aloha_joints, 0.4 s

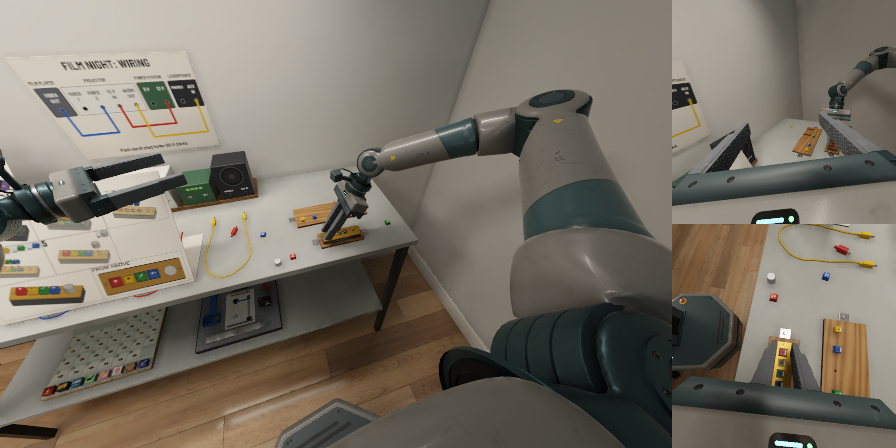R joints 107 55 -125 108 -65 43 -44, 584 -232 37, 8 49 -87, 99 -16 0, 25. L joints 48 37 -26 104 -78 51 -30, 680 101 298, 35 -93 -7, -93 -36 3, 128. Torso joints 618. Camera 129 -37 548, 65 -32 -69, -44 -90 0
[0.846, 0.651, -0.446, 1.823, -1.355, 0.893, -0.524, 1.00, 1.867, 0.953, -2.187, 1.883, -1.133, 0.746, -0.770, 0.19, 0.618]

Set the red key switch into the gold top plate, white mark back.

[0.846, 0.652, -0.446, 1.826, -1.355, 0.892, -0.522, 1.00, 1.892, 0.957, -2.176, 1.894, -1.125, 0.771, -0.756, 0.17, 0.618]
